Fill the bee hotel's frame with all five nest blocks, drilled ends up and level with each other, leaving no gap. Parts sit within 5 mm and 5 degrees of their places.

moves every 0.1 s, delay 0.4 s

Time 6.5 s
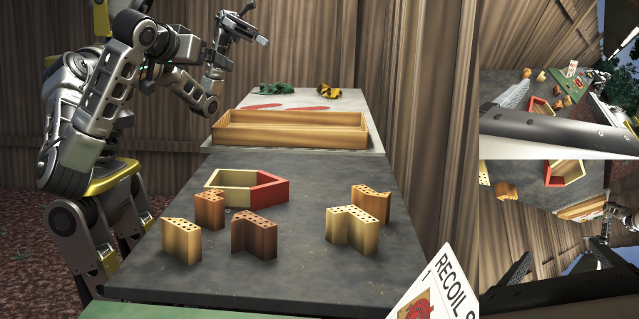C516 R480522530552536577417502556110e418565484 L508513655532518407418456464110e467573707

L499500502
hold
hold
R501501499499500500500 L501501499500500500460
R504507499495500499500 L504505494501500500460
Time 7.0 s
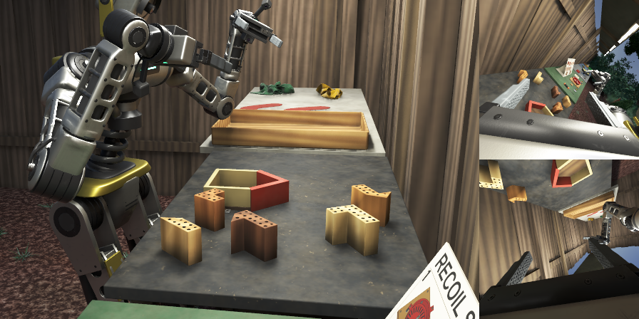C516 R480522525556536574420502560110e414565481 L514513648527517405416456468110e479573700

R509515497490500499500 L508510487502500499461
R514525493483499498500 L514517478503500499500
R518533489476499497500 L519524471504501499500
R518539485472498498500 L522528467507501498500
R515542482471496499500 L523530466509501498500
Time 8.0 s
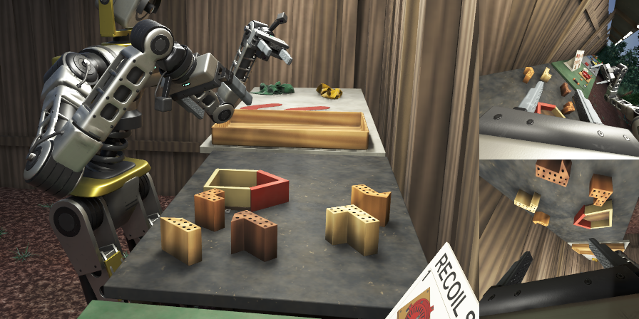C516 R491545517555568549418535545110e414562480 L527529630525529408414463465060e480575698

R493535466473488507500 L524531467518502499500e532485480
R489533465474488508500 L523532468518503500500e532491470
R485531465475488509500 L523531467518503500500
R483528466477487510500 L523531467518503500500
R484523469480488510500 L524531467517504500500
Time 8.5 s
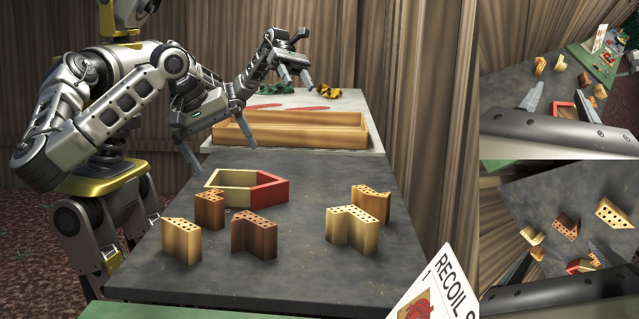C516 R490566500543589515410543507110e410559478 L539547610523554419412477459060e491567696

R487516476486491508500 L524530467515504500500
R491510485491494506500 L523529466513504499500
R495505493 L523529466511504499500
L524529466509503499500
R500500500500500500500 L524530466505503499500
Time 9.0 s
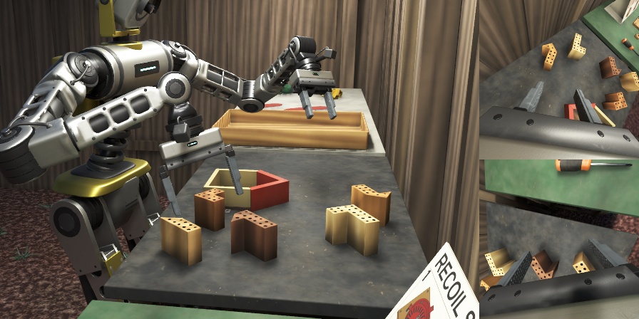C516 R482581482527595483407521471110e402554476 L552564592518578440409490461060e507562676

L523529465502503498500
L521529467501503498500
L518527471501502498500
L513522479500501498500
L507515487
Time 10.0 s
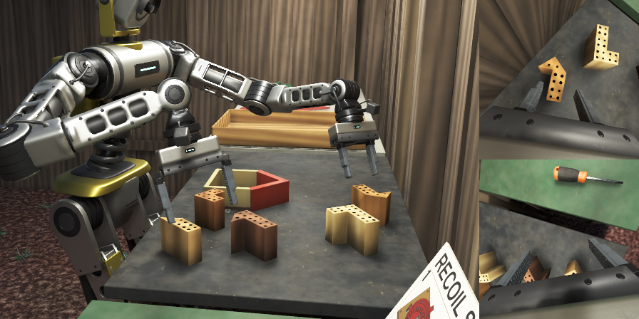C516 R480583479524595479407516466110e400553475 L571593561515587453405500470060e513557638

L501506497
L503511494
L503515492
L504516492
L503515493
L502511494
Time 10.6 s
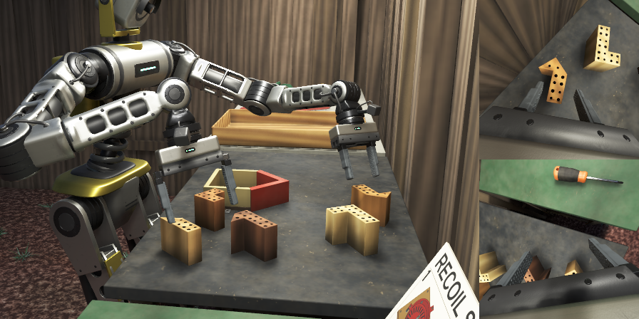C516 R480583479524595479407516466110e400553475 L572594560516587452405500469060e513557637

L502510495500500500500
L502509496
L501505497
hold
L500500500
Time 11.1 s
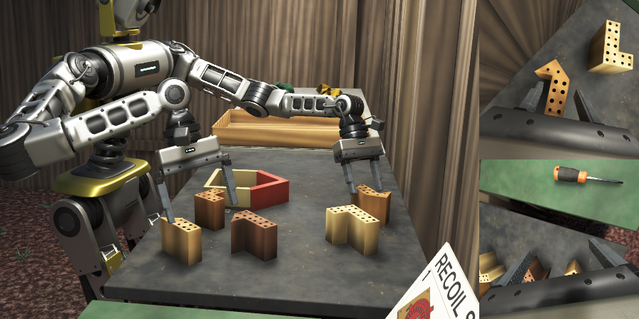C516 R480583479524595479407516466110e400553475 L574602556515587452405500469060e512557631

hold
L500500500500500500460
L500500500500500500460
L500500500500500500460
L500500500500500500490
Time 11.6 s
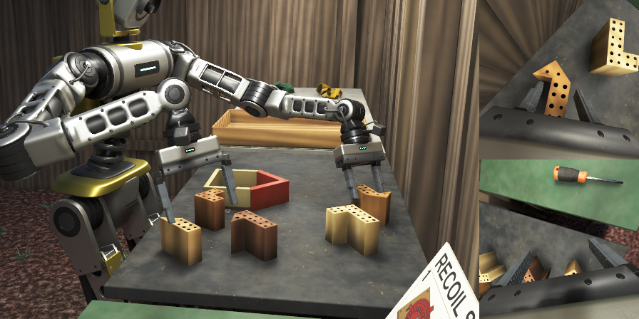C516 R480583479524595479407516466110e400553475 L574604555515587452405500469060e511556628

L500500500500500500490
L500500500500500500490
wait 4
L500491500
L499480501500498500500
L495467503500493500500
L488460507500489500500e504504521
L478463511500486500500
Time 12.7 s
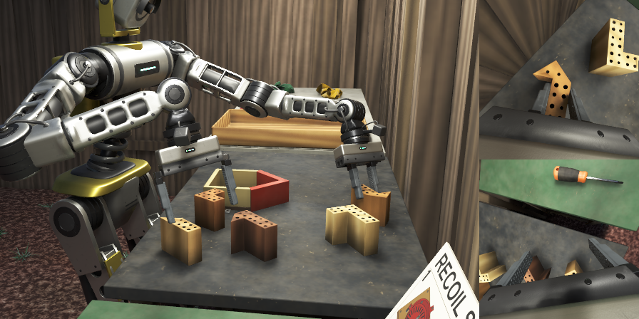C516 R480583479524595479407516466110e400553475 L574604555515587452405500469034e511556628

L469471515500483500500
L461481519499480500500
L456490522499477501500
L454497523500476501500e491520518
L454500523501475501500e492516513
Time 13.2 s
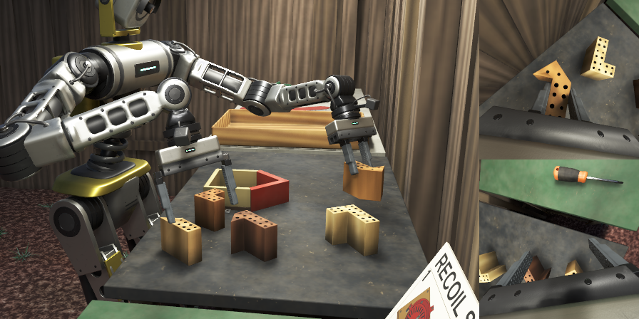C516 R480583479524595479407516466110e400553475 L569587558523587456411500455034e513557637

L453500523500475501500e498503514
L452500524500476500500e504492514
L452501524500478500500e506487509
L453501523500479501500e507485503
L454502522501481501500e508484498
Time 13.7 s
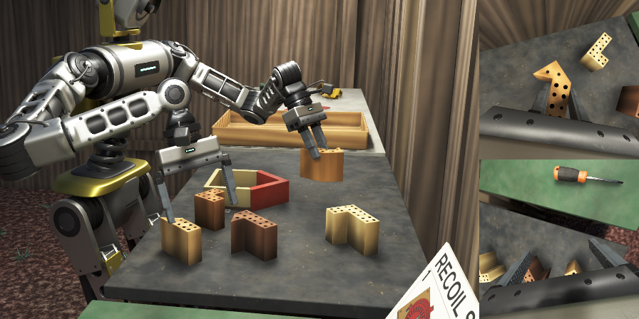C516 R480583479524595479407516466110e400553476 L545582570539586469438500422034e510567650

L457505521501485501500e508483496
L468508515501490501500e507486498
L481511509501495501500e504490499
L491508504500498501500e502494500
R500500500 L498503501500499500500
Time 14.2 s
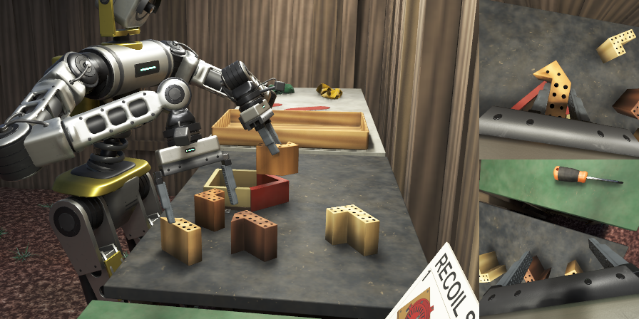C516 R480583479524595479407516466110e400553476 L519582583549586487474499403034e513560654

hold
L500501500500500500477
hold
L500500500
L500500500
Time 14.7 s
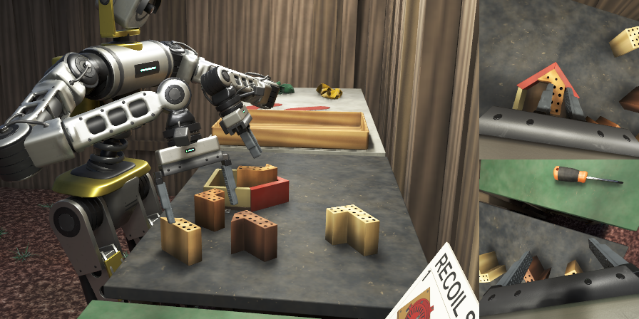C516 R480583479524595479407516466110e400553475 L509586587549587492484500401024e515556654

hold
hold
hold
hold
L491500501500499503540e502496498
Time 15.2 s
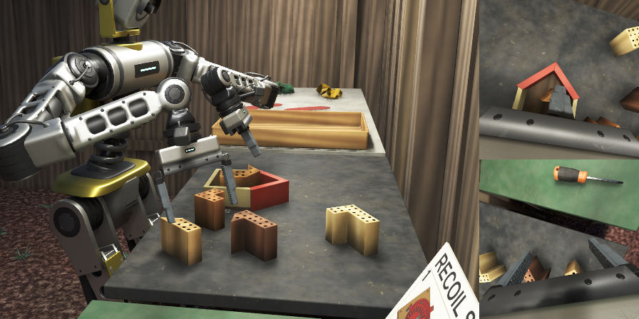C516 R480583479524595479407516466110e400553475 L509586587549587492484500401000e515556654

L480501502500499507540e503492495
L469503503501497510536e504491491
L464506504502496512500e503490487
L474510503502496509500e503491492
L487512502502498506500e502493497
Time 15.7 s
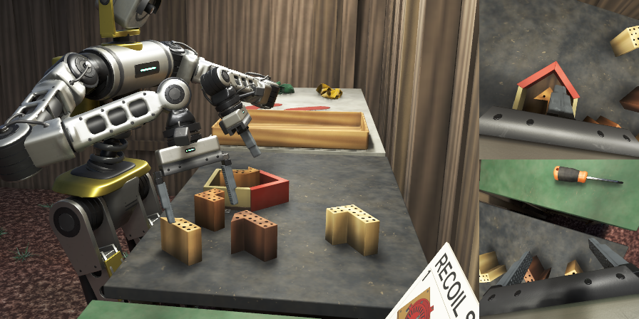C516 R480583479524595479407516466110e400553475 L508586588548587492485499401012e515555653

L495508501e501496500
Le500498500
L500500500
L500500500
L500501500
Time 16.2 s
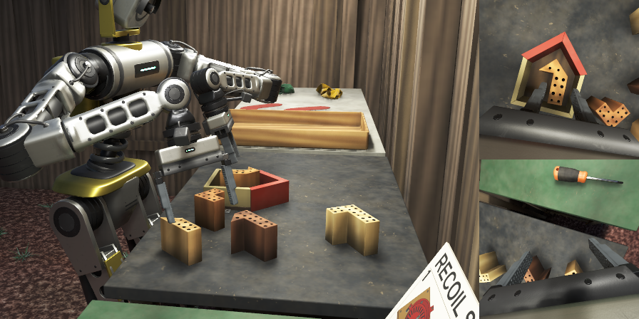C516 R480583479524595479407516466110e400553475 L494590589533594497490500400048e517550649

L502506500
L504511500e501497504
L505514499499499500500e502492504
L506515499e502491504
L505514500e501493503
L504512500e501495502
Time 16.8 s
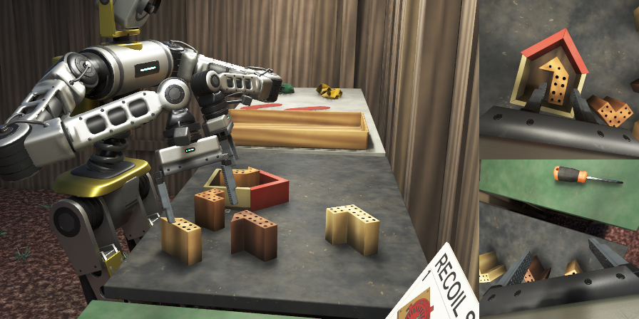C516 R480583479524595479407516466110e400553475 L494592589532595497490500400048e517550650

L503510499
L503509499
hold
hold
hold
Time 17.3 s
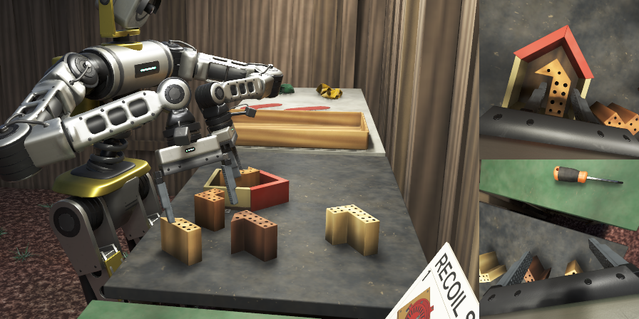C516 R480583479524595479407516466110e400553475 L496600589533594497491500400048e518547651

L500500500500500500460
L500500500500500500460
L500500500500500500460
L500500500500500500490
L500500500500500500490
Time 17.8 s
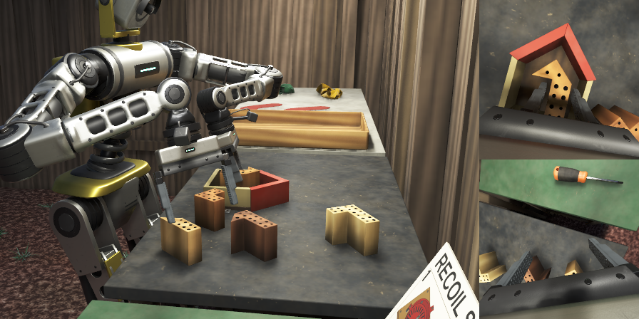C516 R480583479524595479407516466110e400553475 L497602589532595497491499400048e517547652

L500500500500500500490
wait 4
L501498500500501500500
L503496500
L508495499500502500500
L513496498500503500500
L516498498500503499500
L517499498500503499500
L516500498500502500500
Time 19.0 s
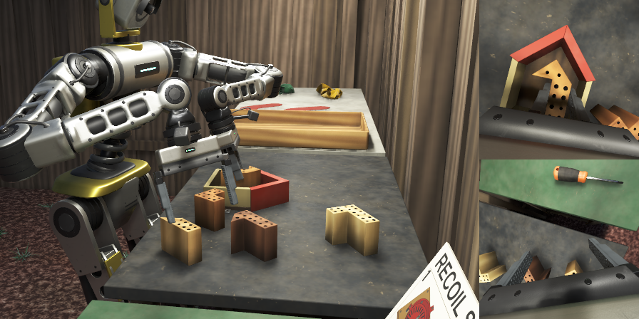C516 R480583479524595479407516466110e400553475 L498601589532595496490499401034e517547652

L514501498500502500500
L510502499
L506503500
L504503499
L502503499
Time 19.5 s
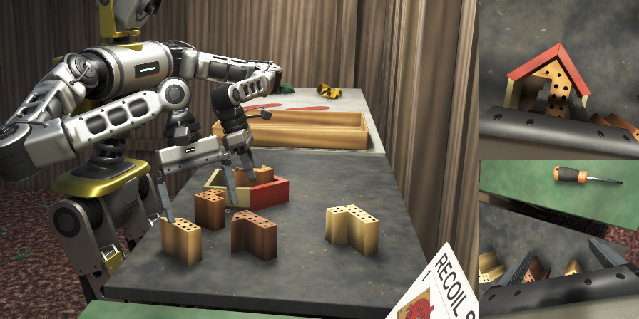C516 R480583479524595479407516466110e400553475 L507601588532595495485500401034e518545656

hold
hold
L500500500
hold
hold
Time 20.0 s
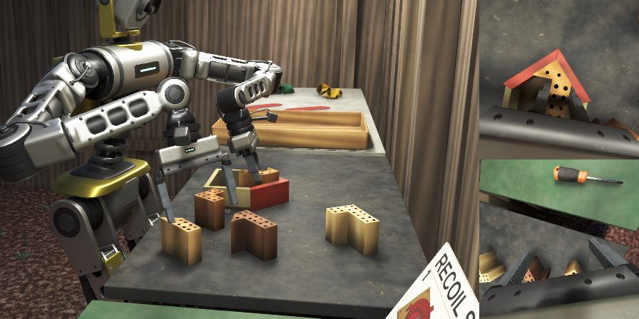C516 R480583479524595479407516466110e400553475 L510602587532594494484500401034e518545657

hold
L500500500500500500515
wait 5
R506501507499499500460 L498492500
R514502516499497501460 L497483501
R523504526498494502460 L498475504500501500500
R530506534498491502482e542514509 L501470510501503500500
R534507539497489502500e544504508 L510473523501506501500
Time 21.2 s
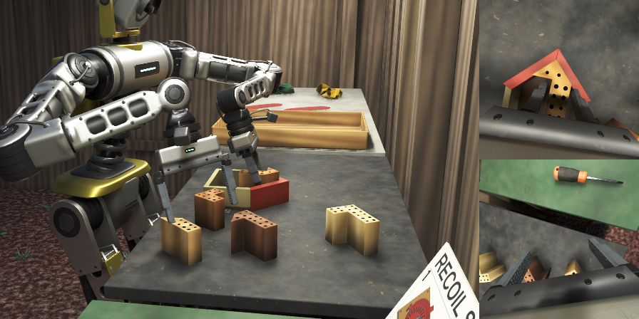C516 R480583479524595479407516466110e400553475 L510602587532594494484500401049e518545657

R534508539495488503500e545498509 L519480535501509501500
R533510537494489505500e547494512 L524488541501511501500
R531513532494492505500e544490513 L526495542502513501500
R523514520495495503500e530493511 L527498543504514500500
R513513509498497502500 L527498543505514499500
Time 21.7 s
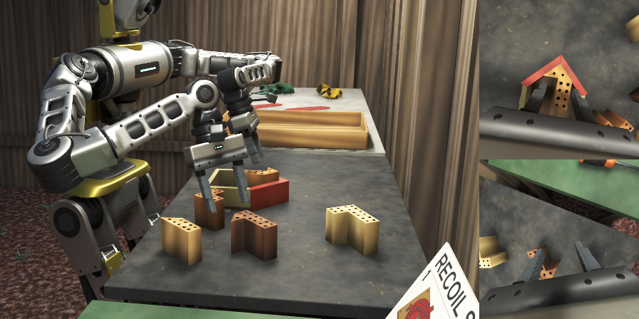C516 R496587497524595478413510451060e424559480 L512588595531595493477501403049e516536670

R505508503 L528498543507513498500
L528498544509513497500
R500501500 L528498545509512497500
L528497544509511497500
R500500500 L526498541507510498500
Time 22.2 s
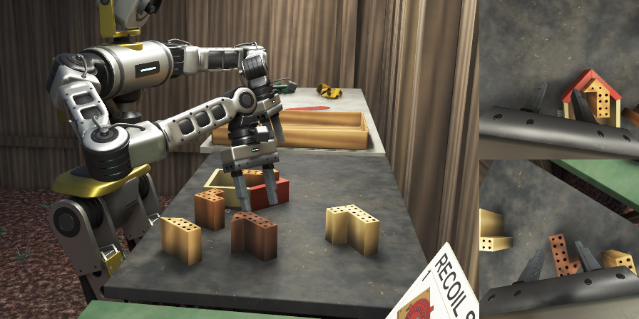C516 R508593508520594472419500441060e438556485 L525585616529595491456505410049e506533693

L523498537504508499500
L517499528503505500500
L511499518502503500500
L506500508
hold
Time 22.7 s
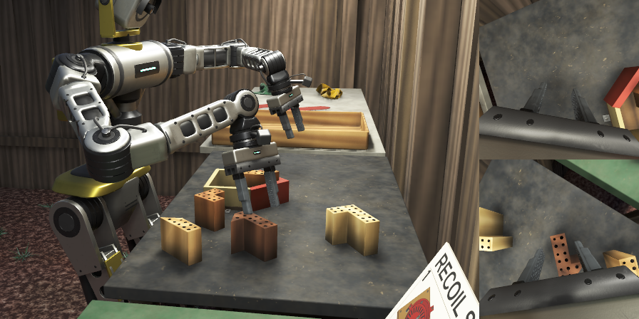C516 R508594509520594473419500441060e438557485 L540584640532595499438520424049e493532707

L500500500
hold
R500501500
R501506498
R502511496499500500500
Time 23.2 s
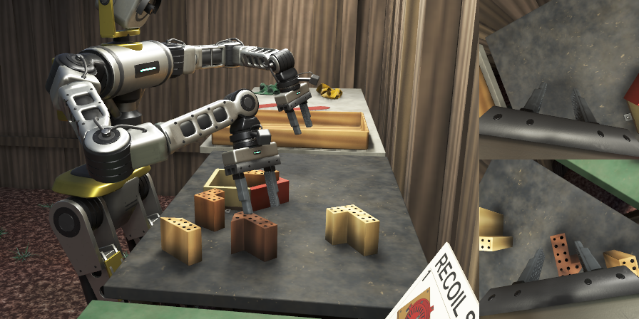C516 R508593509520594473419500441060e438557485 L546584649532595499434522428049e489532710

R503515495
R504516496
R503515496
R502512496
R501510497
R501509497
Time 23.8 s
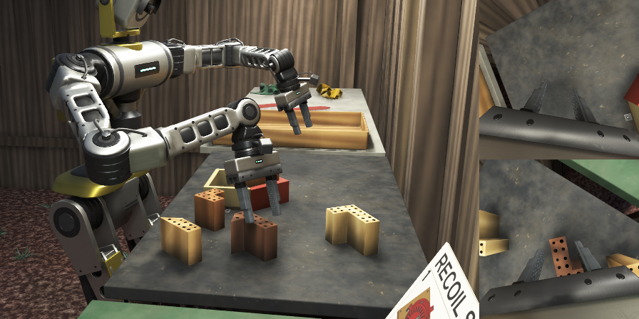C516 R509599507520594472419500441060e438558485 L546584649533595500434522428049e489532710

R501505498
hold
hold
R500500501500500500460
R500500500500500500460
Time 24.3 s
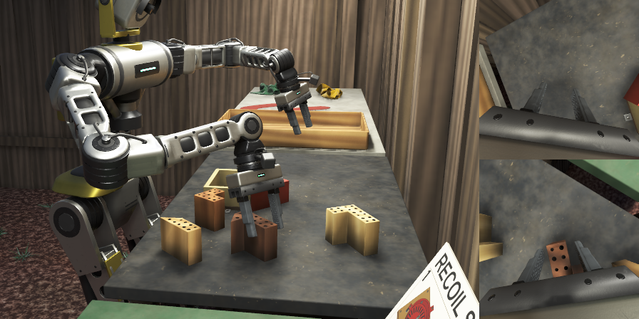C516 R510605505520594472419500441060e437560486 L546584649533595500434522428049e489532710

R500500500500500500460
R500500500500500500490
R500500500500500500490
R500500500500500500490
hold
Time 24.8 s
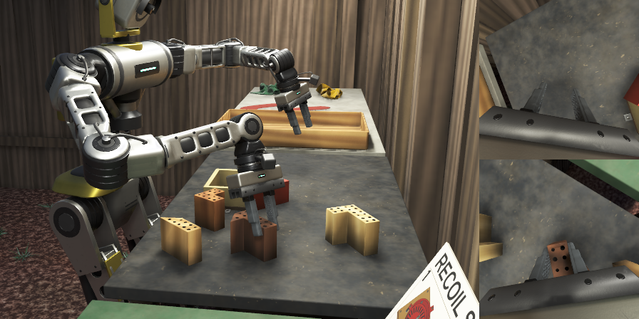C516 R511605505520594472419500441033e437560486 L546584649533595500434522428049e489532710

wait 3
R500490500500501500500
R500479500500503500500
R499465503500511500500
R498455507500519500500e519479502
R495454518500525500500e527469505
R493460529500529500500e531466510
R492472538500531500500e532466515
R490483542501532500500e530465518
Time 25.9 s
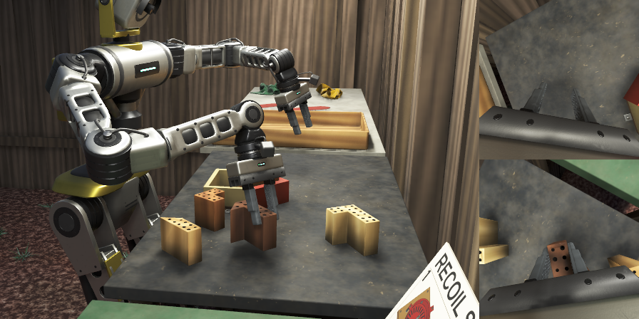C516 R510596506518594471415500448033e439557486 L546584649533595500434522428049e489532710

R490492543501533500500e527472521
R490497543500533500500e526479525
R490500544500532500500e523482525
R491500543501532500500e519481523 Le501501500
R491500543501533500500e516478523
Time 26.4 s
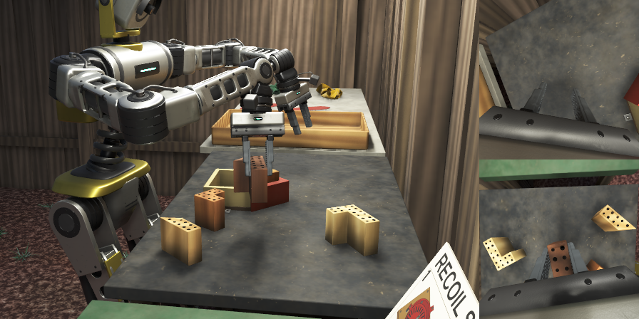C516 R506578522500594465400500500033e455539492 L546584649532595500434522428049e489532710

R491499543501533499500e513476522
R491499544500533499500e511475523
R491500545500533500500e510475525
R492499547501533499500e509482524
R492499548501532499500e508492522
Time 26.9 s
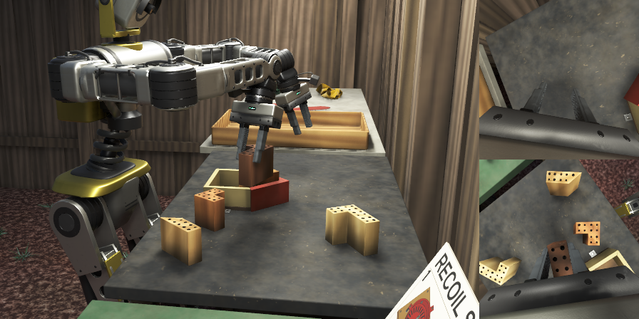C516 R501577546479594472419500558033e467528505 L546584649533595500434522428049e489531710

R491500551500532500500
R491500554500531500500
R491502553500527499500
R493504548500522499500
R495508534501515500500e505509516
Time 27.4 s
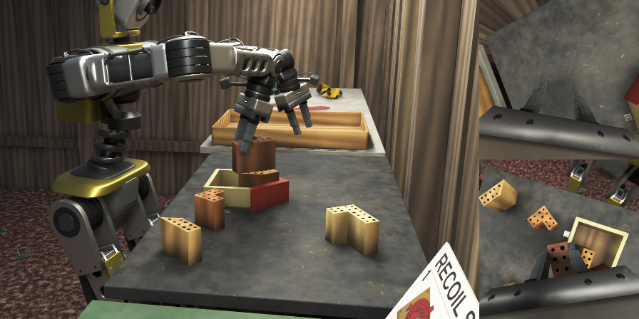C516 R496577574467594491474500597033e474517522 L546584649533595500434522428049e489532710

R497510519501508500500e503511507
R499507507
hold
R500500500
hold
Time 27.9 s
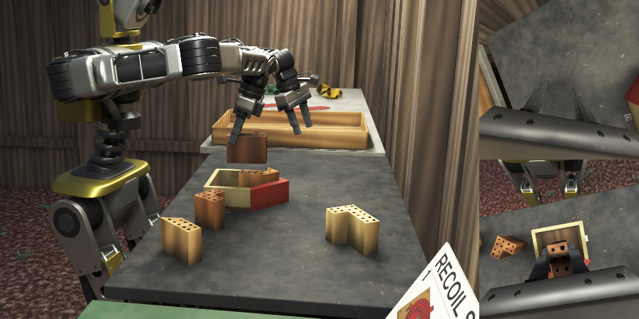C516 R492580598466594504513501599033e477519532 L546584649533595500434522428049e489532710

hold
R502502499
R503504499
R502507500
R500509500
R500510499
